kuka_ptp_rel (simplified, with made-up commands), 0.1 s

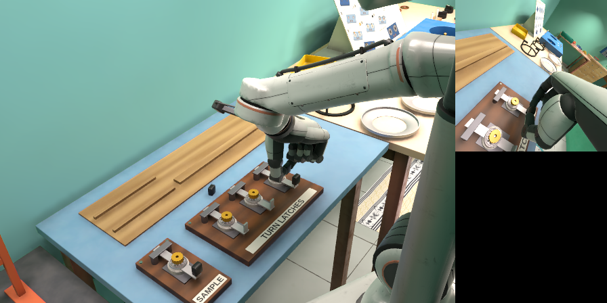R joints -26 -18 135 -65 80 86, 423 22 83, 2 -1 -100, 44 -90 2, 5, tips 24 47 154, 25 83 156, 9 64 89, -15 61 79, -31 59 72. Torso joints 359. Base. Camera -288 490 736, 75 -34 -57, -44 -90 -4

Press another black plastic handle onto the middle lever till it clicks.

PTP_REL {A1 -3.30, A2 0.67, A3 -0.07, A4 -0.16, A5 2.66, A6 2.83}
GRIP(0.0)
